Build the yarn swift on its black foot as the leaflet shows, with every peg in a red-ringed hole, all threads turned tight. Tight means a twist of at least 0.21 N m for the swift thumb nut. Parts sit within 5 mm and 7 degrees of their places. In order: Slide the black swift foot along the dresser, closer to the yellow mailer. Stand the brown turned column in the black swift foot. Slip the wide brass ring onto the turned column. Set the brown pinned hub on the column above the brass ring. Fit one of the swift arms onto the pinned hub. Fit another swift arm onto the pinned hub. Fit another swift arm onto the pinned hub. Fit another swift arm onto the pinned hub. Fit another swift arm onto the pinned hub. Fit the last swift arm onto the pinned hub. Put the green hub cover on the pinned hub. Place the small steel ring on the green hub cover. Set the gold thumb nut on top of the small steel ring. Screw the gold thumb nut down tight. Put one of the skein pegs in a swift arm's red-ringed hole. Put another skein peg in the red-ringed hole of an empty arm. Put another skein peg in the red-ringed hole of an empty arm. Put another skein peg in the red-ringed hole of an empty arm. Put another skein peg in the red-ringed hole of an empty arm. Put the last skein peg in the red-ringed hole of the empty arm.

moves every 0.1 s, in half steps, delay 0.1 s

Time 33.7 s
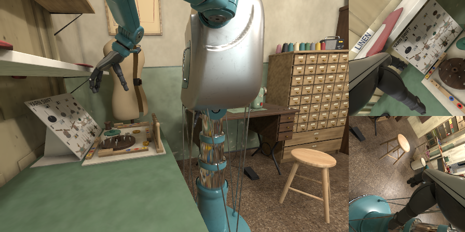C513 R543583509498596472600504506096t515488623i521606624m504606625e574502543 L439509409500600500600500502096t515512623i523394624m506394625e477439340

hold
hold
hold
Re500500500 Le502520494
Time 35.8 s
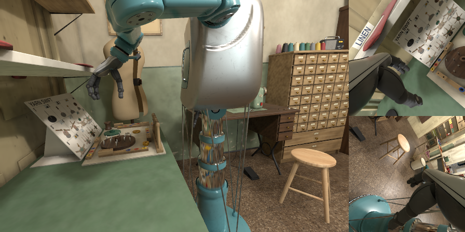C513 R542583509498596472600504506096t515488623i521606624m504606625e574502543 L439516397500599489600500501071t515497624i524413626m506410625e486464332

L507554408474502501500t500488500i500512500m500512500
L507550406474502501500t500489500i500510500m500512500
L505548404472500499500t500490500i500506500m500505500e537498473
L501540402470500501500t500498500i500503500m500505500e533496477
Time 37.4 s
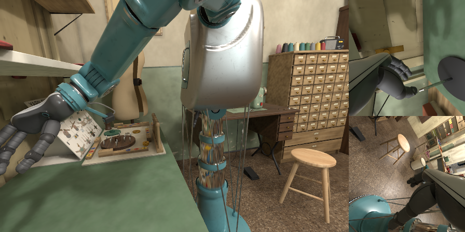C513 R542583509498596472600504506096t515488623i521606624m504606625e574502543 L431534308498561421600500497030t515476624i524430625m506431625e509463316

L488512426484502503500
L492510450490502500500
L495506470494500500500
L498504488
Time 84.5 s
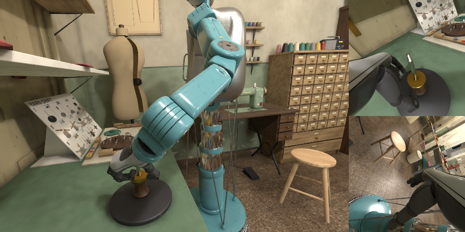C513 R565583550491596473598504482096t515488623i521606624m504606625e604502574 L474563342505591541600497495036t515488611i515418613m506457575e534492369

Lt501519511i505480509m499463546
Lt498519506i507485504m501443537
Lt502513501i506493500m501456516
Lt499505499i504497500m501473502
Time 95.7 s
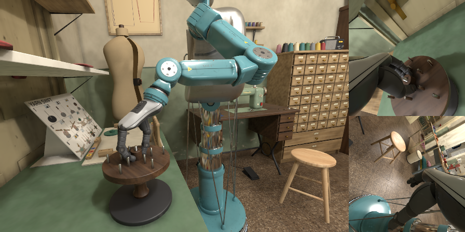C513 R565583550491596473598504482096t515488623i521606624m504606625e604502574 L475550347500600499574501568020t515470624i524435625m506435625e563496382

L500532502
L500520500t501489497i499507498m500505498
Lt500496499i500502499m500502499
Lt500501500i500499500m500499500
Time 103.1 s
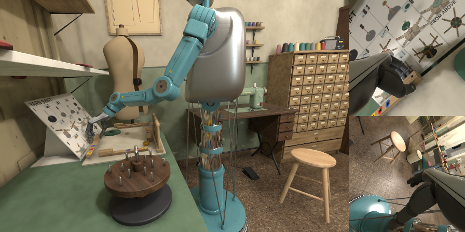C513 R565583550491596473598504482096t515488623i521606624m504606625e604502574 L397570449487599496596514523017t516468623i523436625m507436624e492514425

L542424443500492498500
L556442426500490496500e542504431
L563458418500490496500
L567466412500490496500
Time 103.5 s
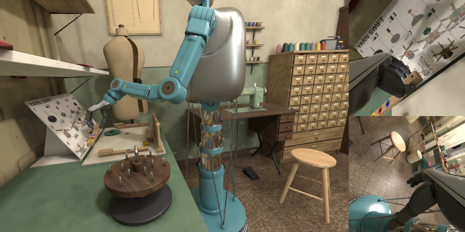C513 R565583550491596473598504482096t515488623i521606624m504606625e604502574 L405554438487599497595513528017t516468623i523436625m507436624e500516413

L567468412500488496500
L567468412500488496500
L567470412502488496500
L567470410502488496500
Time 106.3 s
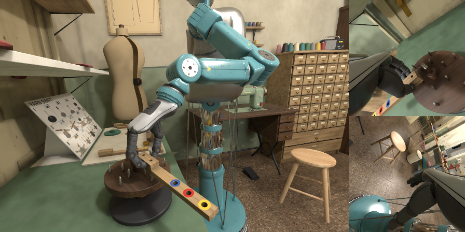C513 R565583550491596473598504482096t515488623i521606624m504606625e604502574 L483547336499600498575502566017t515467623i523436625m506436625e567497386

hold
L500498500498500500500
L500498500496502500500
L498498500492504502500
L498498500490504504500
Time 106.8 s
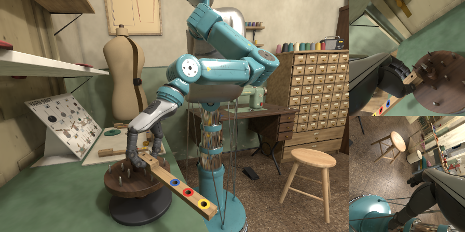C513 R565583550491596473598504482096t515488623i521606624m504606625e604502574 L483547336498600496576504565017t515467623i523436625m506436625e567498387

L498498502490502502500
L500498500494502502500
hold
L500500500498500500500
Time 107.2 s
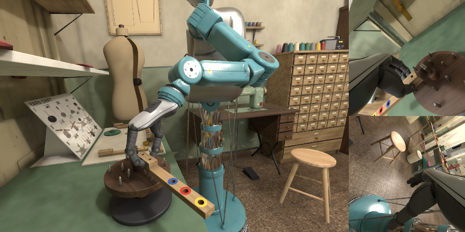C513 R565583550491596473598504482096t515488623i521606624m504606625e604502574 L483546336496600491577509563017t515467623i523436625m506436625e568498389

hold
hold
L500498500
hold
hold
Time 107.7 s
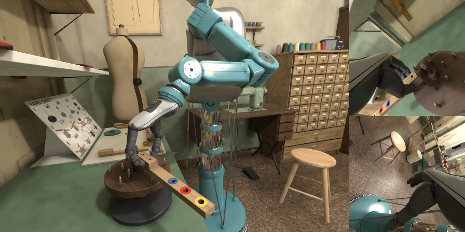C513 R565583550491596473598504482096t515488623i521606624m504606625e604502574 L483546336496599490577509563017t515467623i523436625m506436625e568499389

L500502500
L500506500
L500508500
L500508500
L500510500
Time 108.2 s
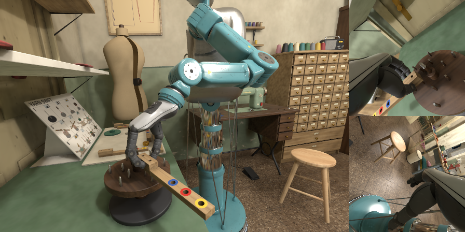C513 R565583550491596473598504482096t515488623i521606624m504606625e604502574 L483547336496599490577509563017t515467623i523436625m506436625e568499389

L500510500
L500508500
L500508500
L500506500
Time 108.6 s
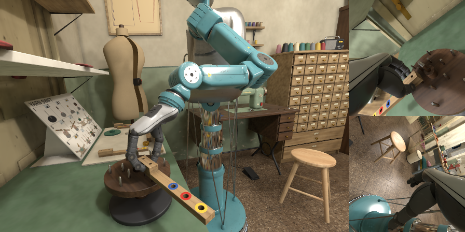C513 R565583550491596473598504482096t515488623i521606624m504606625e604502574 L483549336496599490577509563017t515467623i523436625m506436625e568500390

hold
hold
L502510500
L502520500498500500500t500481493m500510496
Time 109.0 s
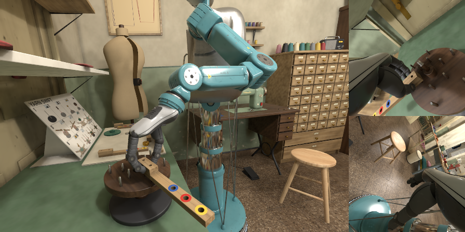C513 R565583550491596473598504482096t515488623i521606624m504606625e604502574 L483550336496599490577509563017t515467623i523436625m506436625e568500390

L500522500
L500518500t500486495i499508498m500507497
L500510500t500495499i500503499m500503499
Lt501500500i500499500m499500500
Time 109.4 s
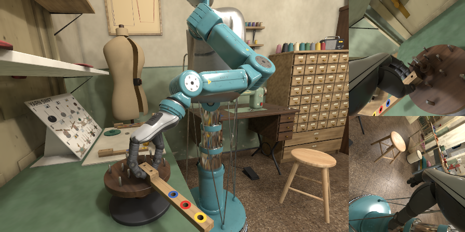C513 R565583550491596473598504482096t515488623i521606624m504606625e604502574 L483554336496599490577510563017t515468623i523436625m506436625e567501391

Lt501501500i500498500m500499500
Lt500501500i500498500m500498500
Lt500502500i500497500m500497500
hold
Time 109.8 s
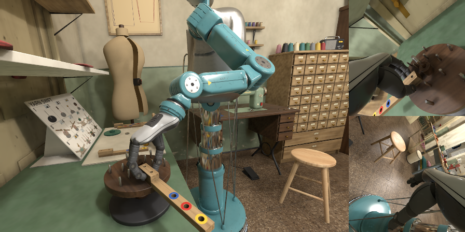C513 R565583550491596473598504482096t515488623i521606624m504606625e604502574 L483554336496599489577510563022t515470624i524434625m506434625e567501391

Li500499500
Lt500503500
hold
Lt500503500i500499500
hold
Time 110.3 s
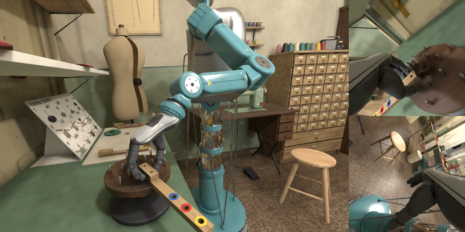C513 R565583550491596473598504482096t515488623i521606624m504606625e604502574 L483554336496599490577510563027t515473624i524432625m506432625e567502391

hold
hold
L500488500
L500472500m500499500
L500446500
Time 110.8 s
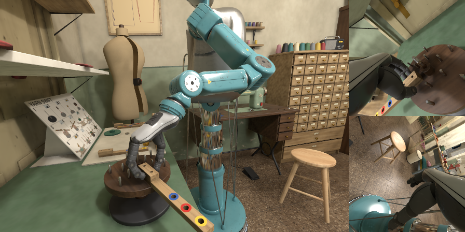C513 R565583550491596473598504482096t515488623i521606624m504606625e604502574 L483552336496599489577510563028t515475624i524431625m506432625e568501391

L498424500500502500500
L492408502500506500500
L482406503500510500500
L466432507500520498500
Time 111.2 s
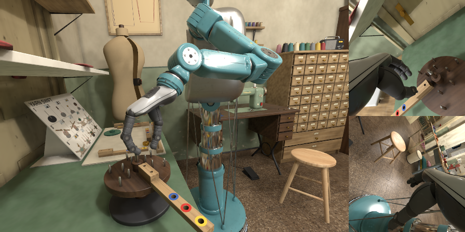C513 R565583550491596473598504482096t515488623i521606624m504606625e604502574 L482536337495599489579510561029t515475624i524431625m506431625e569496387

L452468510500530496500
L436510512500540496500
L424540516498546498500
L421554523496550498500
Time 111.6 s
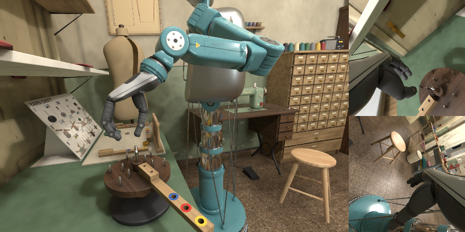C513 R565583550491596473598504482096t515488623i521606624m504606625e604502574 L471532339495599490591508540029t515475624i524431625m506431625e565490377

L423556530496554496500
L427552540496556496500
L432548552496556498500
L440544566496554500500
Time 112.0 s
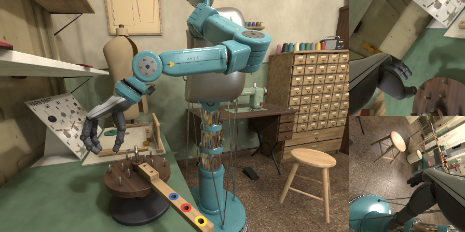C513 R565583550491596473598504482096t515488623i521606624m504606625e604502574 L455543346494599489600506501029t515475624i524431625m506431625e552487369

L446538576496554500500
L453534586496554498500
L457530593496556498500
L459528597496556500500
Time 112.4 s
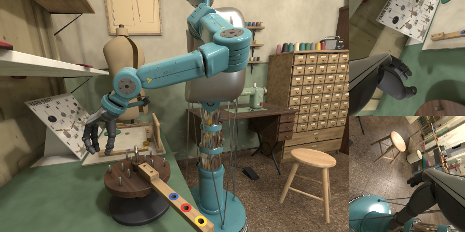C513 R565583550491596473598504482096t515488623i521606624m504606625e604502574 L443552363491599489593504462029t515475624i524431625m506431625e539486366

L461528597496554500500
L461530597496554500500
L459528597498554502500
L459528595498554502500
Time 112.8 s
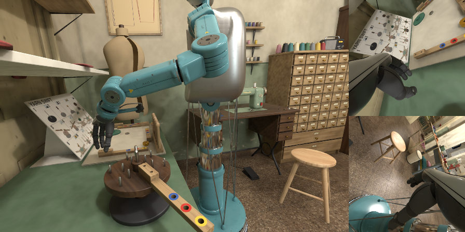C513 R565583550491596473598504482096t515488623i521606624m504606625e604502574 L435558384487599490570502429029t515475624i524431625m506431625e526489367

L461528593496554502500
L463526585496550502500
L466524575498542502500
L474518563498534502500
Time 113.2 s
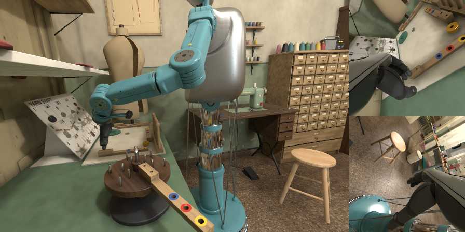C513 R565583550491596473598504482096t515488623i521606624m504606625e604502574 L426564403482598493539501408029t515475624i524431625m506431625e511496375

L480512549498528502500
L487508532500518502500
L493506518500510502500
L496504508
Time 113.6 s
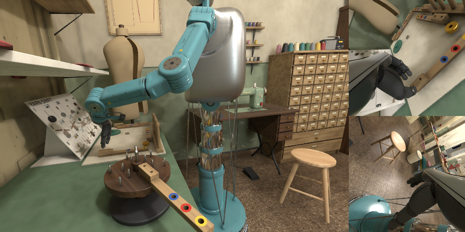C513 R565583550491596473598504482096t515488623i521606624m504606625e604502574 L422566412479598496521500402029t515475624i524431625m506431625e502500383

hold
L500500500
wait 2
L500508500
L500520500
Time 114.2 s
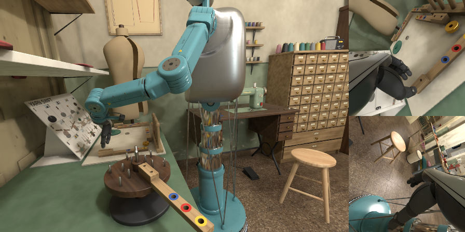C513 R565583550491596473598504482096t515488623i521606624m504606625e604502574 L422567413479598496521500402029t515475624i524431625m506431625e502500383

L500532500500502498500
L498536500t500499500i500501500m500502500
L498532500t500497500i500504500m500504500
L500524500
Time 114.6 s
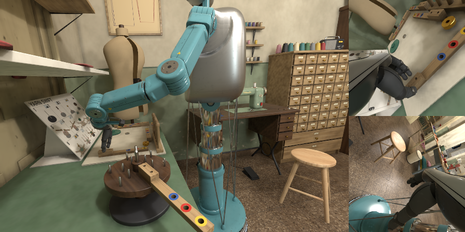C513 R565583550491596473598504482096t515488623i521606624m504606625e604502574 L422572412480598496520500402028t515474624i524431625m506431625e500502386

L500512500t500501500i500499500m501500500
Lt500495499i500501500m500503499
L500500500t500500501m500501500
Lt500498500i500501500m500502500
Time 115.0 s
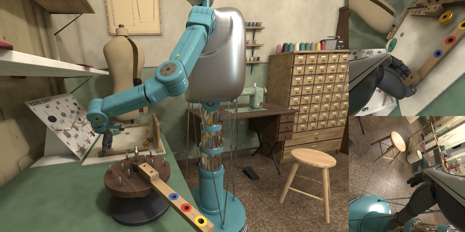C513 R565583550491596473598504482096t515488623i521606624m504606625e604502574 L422576413480598496520500402024t515472624i524433625m506434625e499503388

Lt501492498i499504499m500504499
Lt502481494i499509497m500510496
Lt502479493i499511497m499511496
Lm499511496
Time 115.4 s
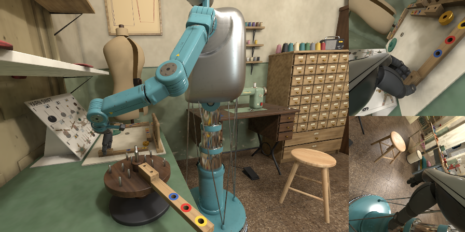C513 R565583550491596473598504482096t515488623i521606624m504606625e604502574 L422576412480598496520500402018t516469623i523436625m507436625e499503388

hold
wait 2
L500488500
L500476498500498500500
L498468490500490500500
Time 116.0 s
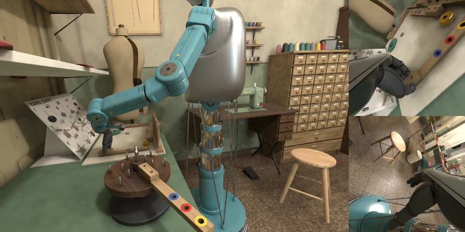C513 R565583550491596473598504482096t515488623i521606624m504606625e604502574 L422574412480598496521500402017t516469623i524437625m506437625e500502387

L497466480500482500500
L495466468500474500500
L491464456500466500500
L488460446500456500500
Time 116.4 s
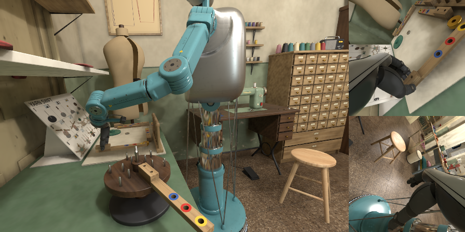C513 R565583550491596473598504482096t515488623i521606624m504606625e604502574 L421568408481598493532500405017t516469623i524437625m506437625e503500382

L490454440502450502500
L494452438502446502500
L500456438500446500500
L510462442500446500500
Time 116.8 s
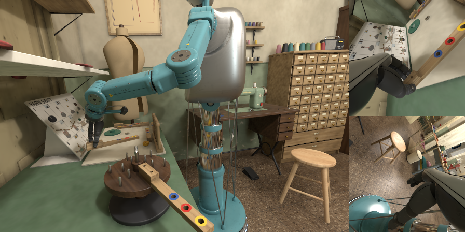C513 R565583550491596473598504482096t515488623i521606624m504606625e604502574 L420559396483598488563501422017t516469623i524437625m506437625e509495375

L520466445500446500500
L534472449502446500500
L545476453502444500500
L557482456500444500500e572518504
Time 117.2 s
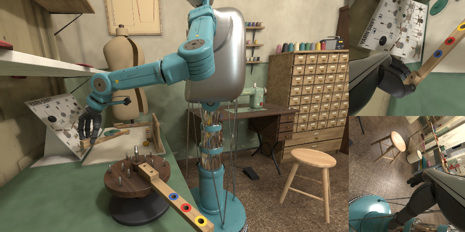C513 R565583550491596473598504482096t515488623i521606624m504606625e604502574 L425551383490598482590501457017t516469623i524437625m506437625e522490368

L565484458500444500500
L569486456500444500500
L571488456500446500500
L571490458500446500500
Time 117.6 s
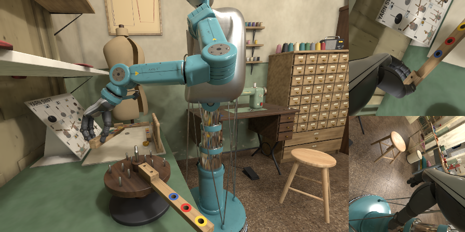C513 R565583550491596473598504482096t515488623i521606624m504606625e604502574 L437547374496598480600502491017t516469623i524437625m506437625e534495371

L571490458500444500500
L569490460500444500500
L567490462500448498500
L561492466500454498500t500481493
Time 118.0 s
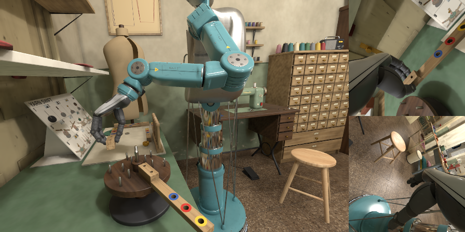C513 R565583550491596473598504482096t515488623i521606624m504606625e604502574 L454544364504598480594503535017t516469623i524437625m506437625e548502380

L551494470500460498500
L539498477500468500500
L527504483500476500500
L516512491500486498500
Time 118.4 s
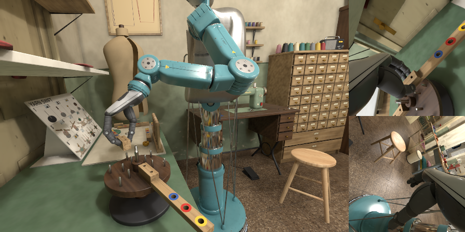C513 R565583550491596473598504482096t515488623i521606624m504606625e604502574 L463543358509598482582503557017t515468623i524437625m506437625e552504384

L506518498
L502514500
L500508500
L500502500
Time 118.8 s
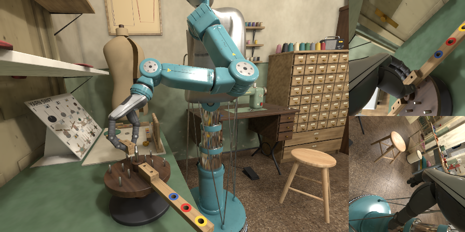C513 R565583550491596473598504482096t515488623i521606624m504606625e604502574 L466546357511598483578502562017t515468623i524437625m506437625e552505386

hold
hold
hold
L498502502500500502500
L498504502
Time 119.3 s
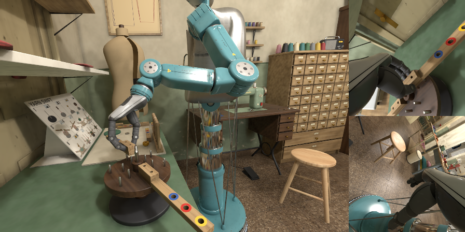C513 R565583550491596473598504482096t515488623i521606624m504606625e604502574 L466546357511598482578503562017t515468623i524437625m506437625e552505386

L498506500502498502500
L500506500
L500506500
L500508500
